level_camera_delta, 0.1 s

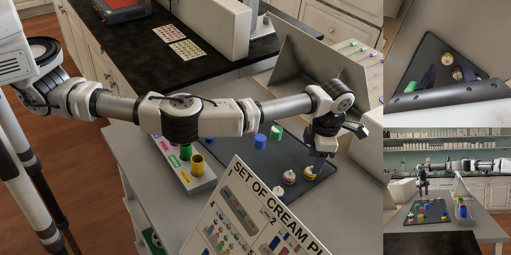R 318 725 650, -1 100 0, -10 0 -99, 54. Base. Camera 1654, -2 67 74, 100 3 0

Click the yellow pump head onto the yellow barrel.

R499521499 B500500500
